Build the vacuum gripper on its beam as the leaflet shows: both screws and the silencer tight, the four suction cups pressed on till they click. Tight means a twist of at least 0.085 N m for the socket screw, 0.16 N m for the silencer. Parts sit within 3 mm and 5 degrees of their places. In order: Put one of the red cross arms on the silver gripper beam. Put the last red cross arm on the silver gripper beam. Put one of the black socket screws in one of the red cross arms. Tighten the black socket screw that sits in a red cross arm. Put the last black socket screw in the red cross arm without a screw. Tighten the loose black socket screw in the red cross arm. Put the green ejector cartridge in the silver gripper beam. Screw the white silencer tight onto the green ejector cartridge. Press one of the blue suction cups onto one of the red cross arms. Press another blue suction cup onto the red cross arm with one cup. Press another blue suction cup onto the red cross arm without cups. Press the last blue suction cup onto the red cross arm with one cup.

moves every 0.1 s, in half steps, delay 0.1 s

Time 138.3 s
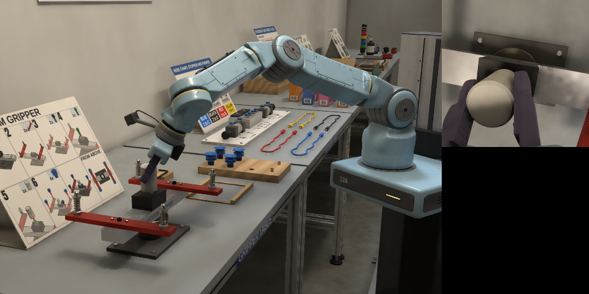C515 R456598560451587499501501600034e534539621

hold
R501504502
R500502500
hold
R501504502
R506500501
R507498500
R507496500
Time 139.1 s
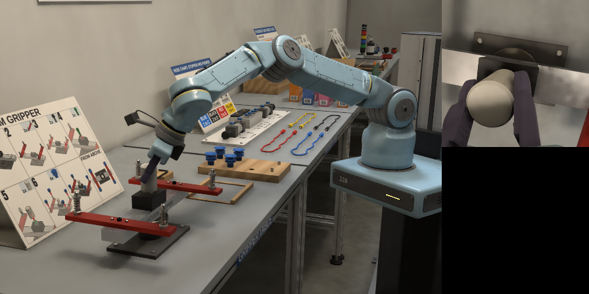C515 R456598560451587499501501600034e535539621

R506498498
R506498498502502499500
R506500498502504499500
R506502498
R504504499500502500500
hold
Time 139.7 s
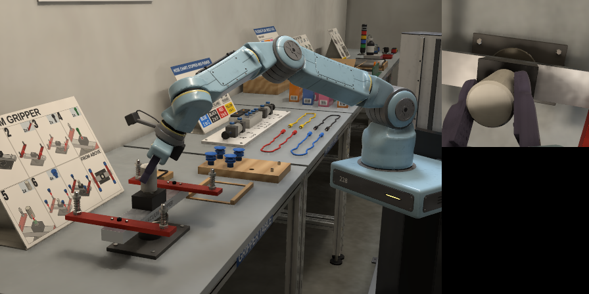C515 R457598560451587501504501600034e535539620

R503504498502502499500
R500504497
R499504496500502500500
R498502497
hold
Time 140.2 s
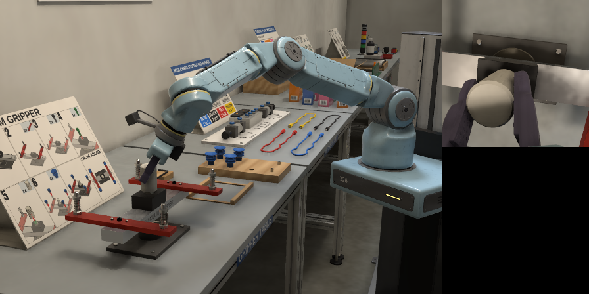C515 R457598560451587502506501600034e535540619

R497502500
R498502501
R500504500499500498500
R500502500
R500500500
R500498500
R501496502
R501498502
R501500502500498500500
R501502502
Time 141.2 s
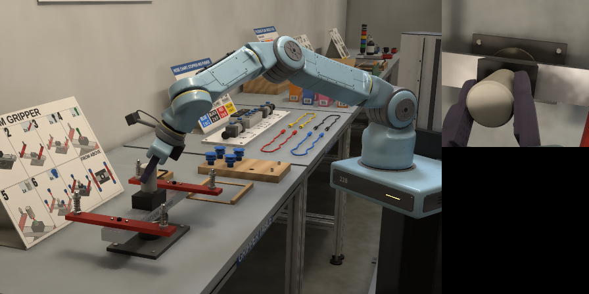C515 R457598560451587501506502600034e535539620

R501504502
R501506502
R500504500499502498500
R500502500
R499498498
hold
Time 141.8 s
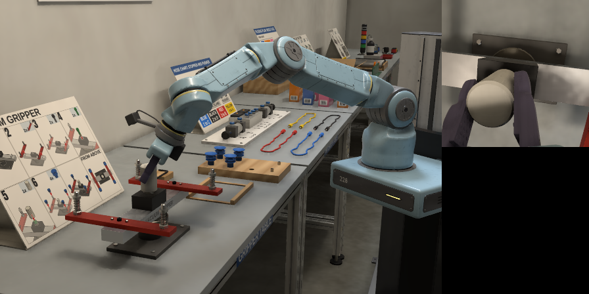C515 R457598560451587501506502600034e535539619

R499500498
R499502498500500500500
R500504497
R500504497500498500500
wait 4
R499504496
R500504493
R498502491
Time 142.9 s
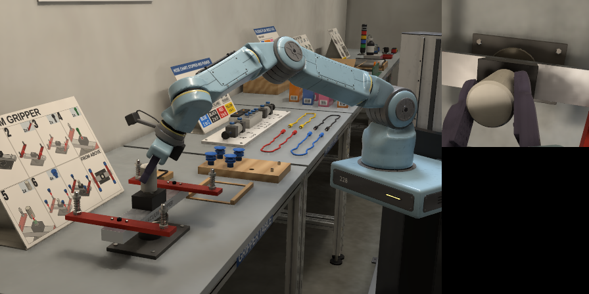C515 R457598560451587501505501600034e535540619

R498500494
R499498496
R502496499500498500500
hold
R502496499500498500500
R502500499
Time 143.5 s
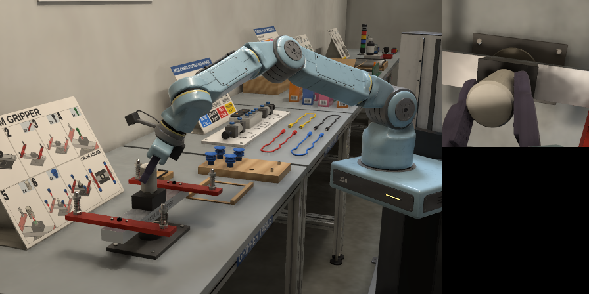C515 R457598560451587501504501600034e535539620

R502502499
R502506499
R502506499
hold
R500506500
R500506500500502497500
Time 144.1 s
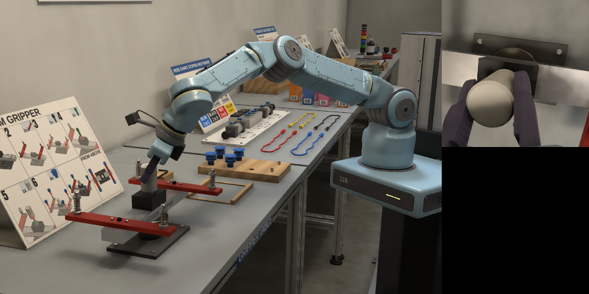C515 R457598560451587500504502600034e535539620

R500504500
hold
R498504501
R497504500
hold
R496502501
